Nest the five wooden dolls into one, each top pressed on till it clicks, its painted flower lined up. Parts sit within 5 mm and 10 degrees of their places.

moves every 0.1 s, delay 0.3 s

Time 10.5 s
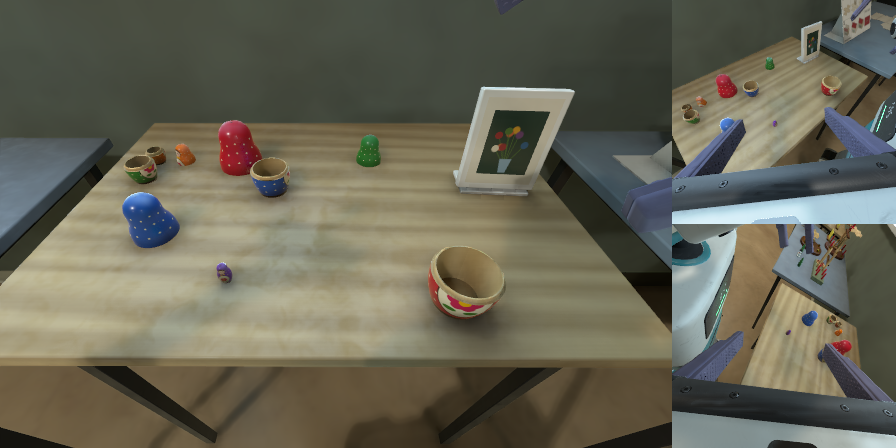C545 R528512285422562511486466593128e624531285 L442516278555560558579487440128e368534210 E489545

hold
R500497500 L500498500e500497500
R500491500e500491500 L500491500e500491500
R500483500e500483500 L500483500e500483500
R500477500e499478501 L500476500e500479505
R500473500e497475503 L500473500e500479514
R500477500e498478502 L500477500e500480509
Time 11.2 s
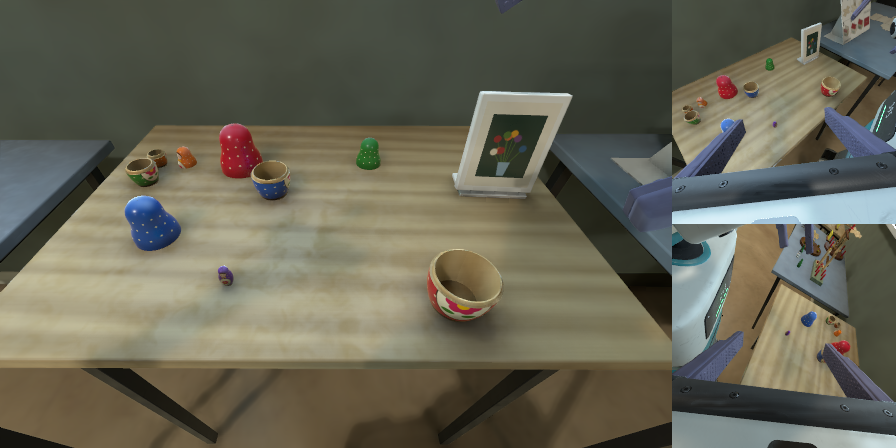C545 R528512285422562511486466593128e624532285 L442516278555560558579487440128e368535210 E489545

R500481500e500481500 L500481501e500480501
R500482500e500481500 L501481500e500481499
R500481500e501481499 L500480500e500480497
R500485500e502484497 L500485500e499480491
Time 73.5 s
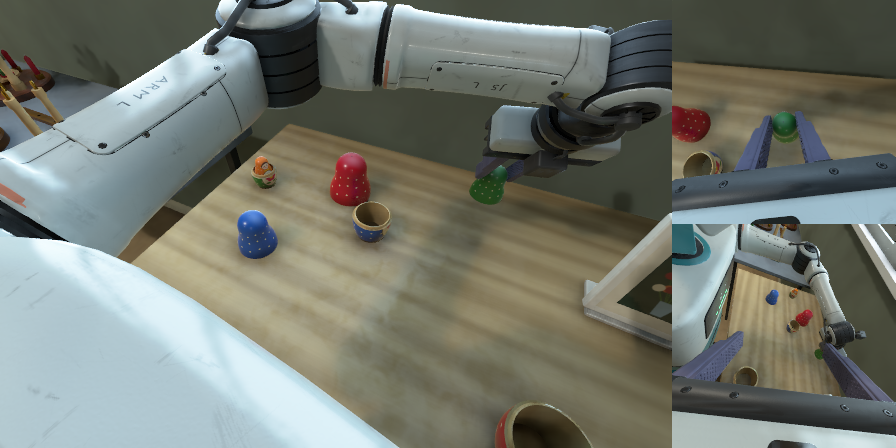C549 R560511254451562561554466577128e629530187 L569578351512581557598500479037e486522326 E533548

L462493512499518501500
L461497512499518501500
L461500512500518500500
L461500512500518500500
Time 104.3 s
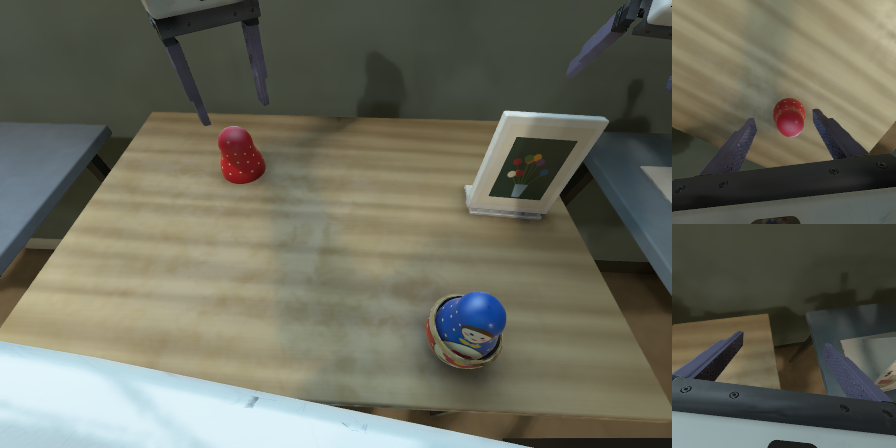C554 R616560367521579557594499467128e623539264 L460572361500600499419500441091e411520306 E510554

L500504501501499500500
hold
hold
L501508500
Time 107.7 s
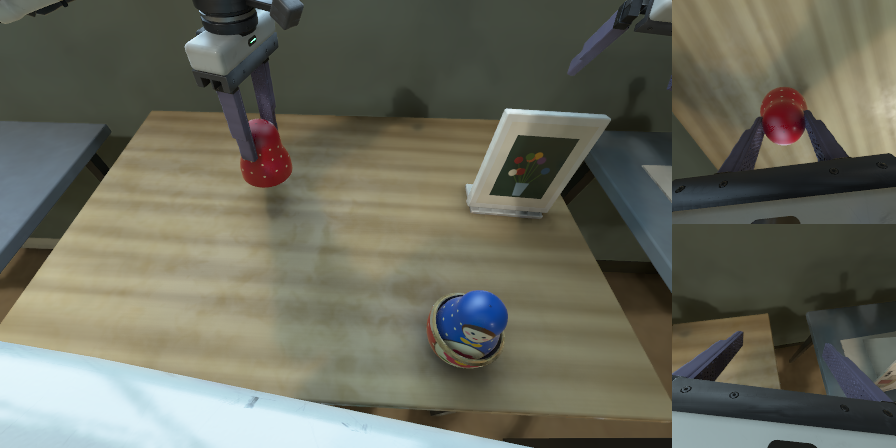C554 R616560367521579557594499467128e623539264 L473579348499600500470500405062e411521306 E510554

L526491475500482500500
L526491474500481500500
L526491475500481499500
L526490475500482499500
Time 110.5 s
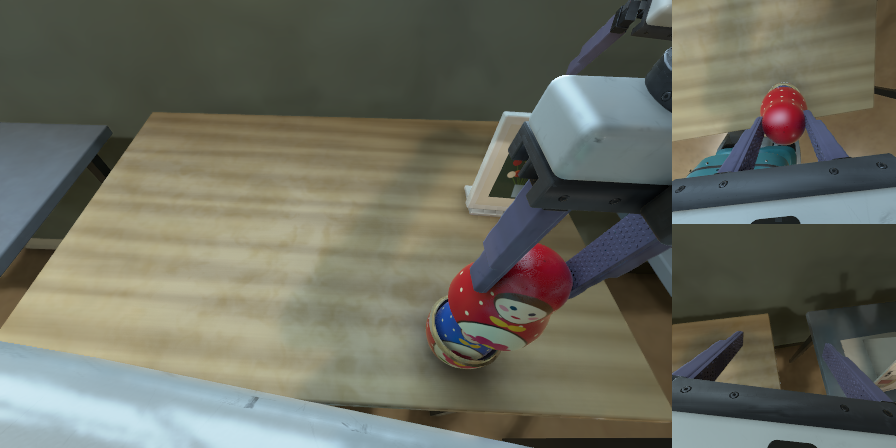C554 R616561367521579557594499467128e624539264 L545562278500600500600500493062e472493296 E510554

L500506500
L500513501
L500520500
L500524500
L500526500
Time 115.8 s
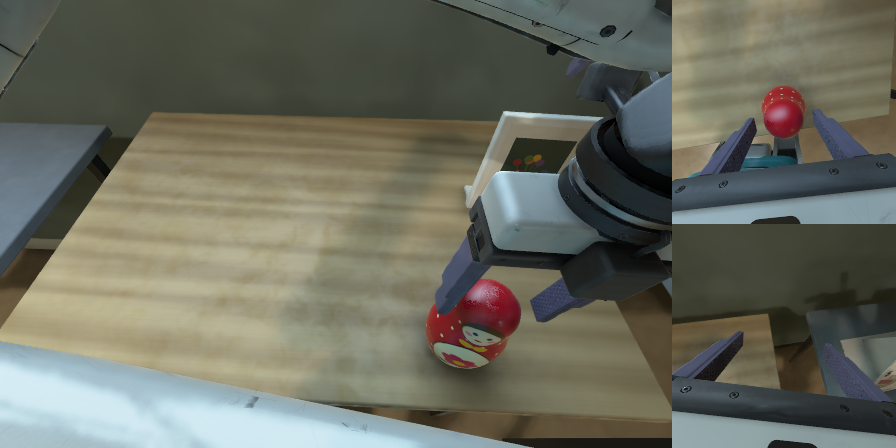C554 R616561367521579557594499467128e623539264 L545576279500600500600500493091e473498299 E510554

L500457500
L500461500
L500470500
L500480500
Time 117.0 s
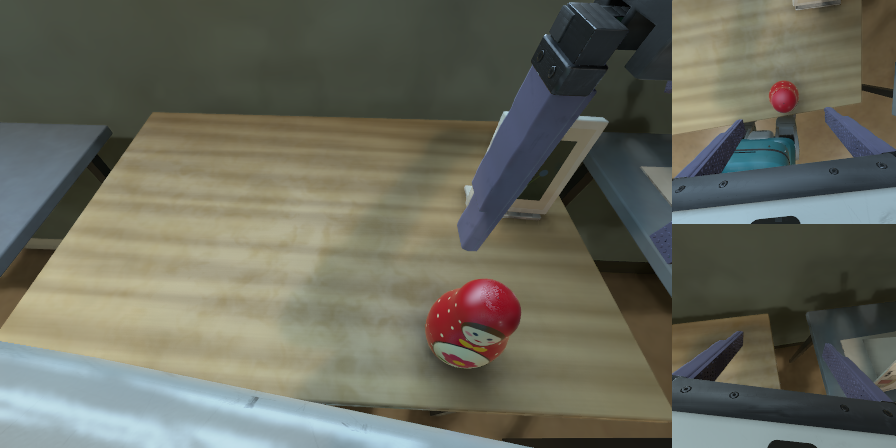C554 R616561367521579557594499467128e623539264 L545545278500600500600500493128e472487292 E510554

hold
hold
hold
hold
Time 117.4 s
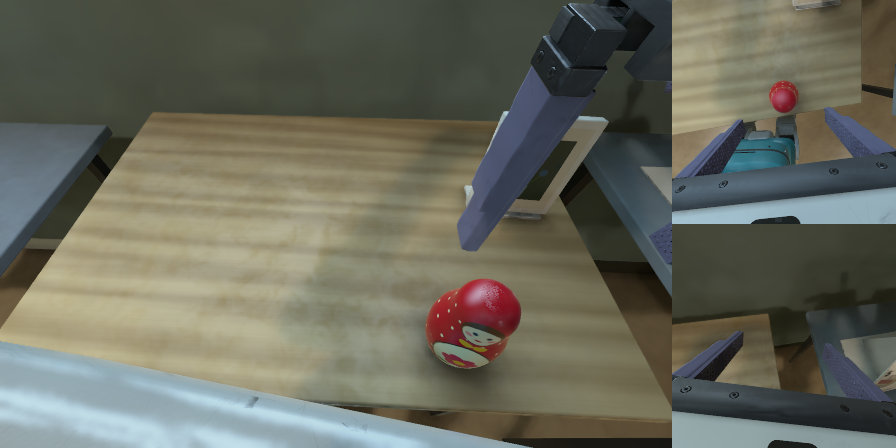C554 R616561367521579557594499467128e623539264 L545545278500600500600500493128e472487292 E510554

done
